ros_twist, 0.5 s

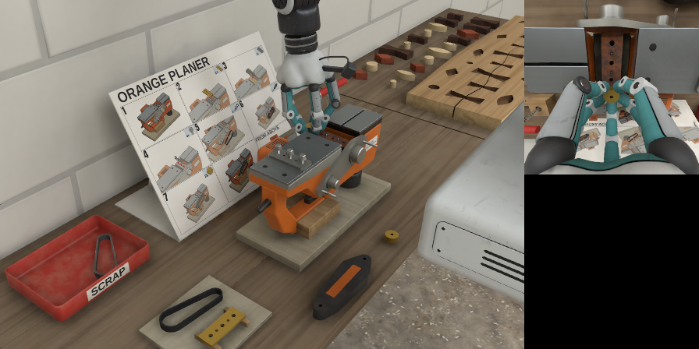R 550 -157 170, -17 0 -98, 80 59 -14, 18, tips 0 -18 146, 17 -6 146, 10 13 147, -9 13 146, -16 -5 146. Base. Camera -1 673 698, 53 -65 -54, -78 -63 0

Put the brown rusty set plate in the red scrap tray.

twist: {linear: {x: -0.017, y: 0.000, z: -0.001}, angular: {x: 0.00, y: 0.00, z: 0.00}}
gripper: {position: 0.017}
thumb: {thumb_x: 0.000, thumb_y: -0.002, thumb_z: 0.002}
index: {index_x: 0.000, index_y: -0.001, index_z: 0.000}
middle: {middle_x: 0.001, middle_y: 0.000, middle_z: 0.002}
ring: {ring_x: 0.000, ring_y: 0.000, ring_z: 0.000}
little: {little_x: -0.002, little_y: -0.002, little_z: 0.002}
cmd_vel: {linear: {x: 0.001, y: 0.000}, angular: {z: 0.001}}
